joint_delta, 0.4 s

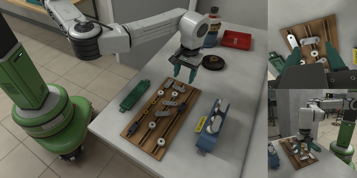R joints 60 85 -91 93 85 -89 -20, 877 -209 91, 0 0 -100, 80 -60 0, 58. Torso joints 402. Base. Camera 728 -751 593, -8 68 -73, 100 7 -5

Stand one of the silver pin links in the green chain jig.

R512476482514474514505500 B500500500
